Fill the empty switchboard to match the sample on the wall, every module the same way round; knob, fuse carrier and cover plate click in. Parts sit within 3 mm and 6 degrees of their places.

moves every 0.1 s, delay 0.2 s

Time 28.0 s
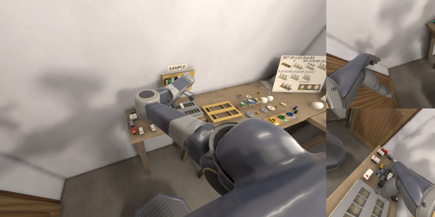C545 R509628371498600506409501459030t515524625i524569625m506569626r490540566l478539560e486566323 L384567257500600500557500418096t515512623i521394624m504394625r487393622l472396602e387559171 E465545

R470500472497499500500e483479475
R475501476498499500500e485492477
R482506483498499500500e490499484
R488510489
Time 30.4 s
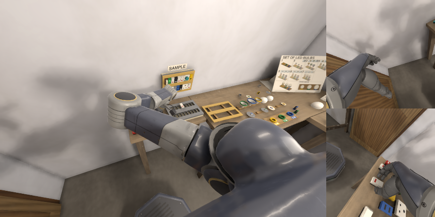C545 R485637351500600500409500458030t515524625i524569625m506569626r490540566l478539560e473557307 L384567257500600500557500418096t515512623i521394624m504394625r487393622l472396602e387559172 E465545

hold
hold
Rt500506500i500496500m500495500
Rt500507500i500495500m500494500
hold
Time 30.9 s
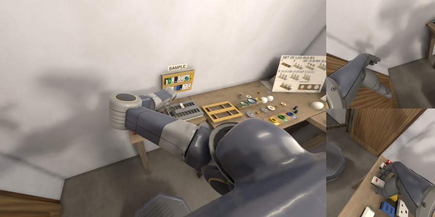C545 R485639351500600500409500458030t515524625i524569625m506569626r490540566l478539560e473558307 L384567257500600500557500418096t515512623i521394624m504394625r487393622l472396602e387559172 E465545

Rt500506499i500495500m500494499
Rt500501499i500497500m500499499
Rt501508498i499497499m500496498r500500499
Rt501515495i499495498m500494497r500500497l501500497
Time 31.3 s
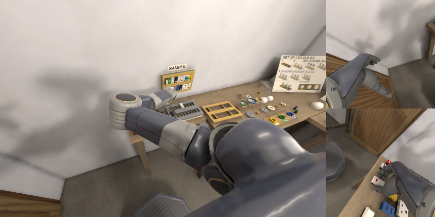C545 R485639351500600500409500458020t515529625i524564625m506564626r490540566l478539560e473558307 L384567257500600500557500418096t515512623i521394624m504394625r487393622l472396602e387559172 E465545

Rt502520494i498493498m500492497
Ri499493498r500500497
Rt501517495i499492498m500491497r500500497l501500497
hold
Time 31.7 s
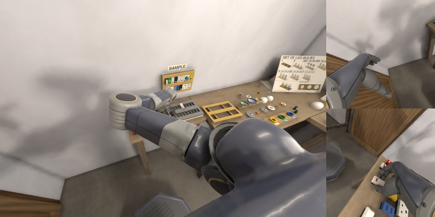C545 R485639351500600500409500458017t515531624i524564625m506563625r491540564l479539557e473558307 L384567257500600500557500418096t515512623i521394624m504394625r487393622l472396602e387559172 E465545

Rr499500497
Rm499491496r499500497l500500498
R502498500
R502491500r500501497l500500498
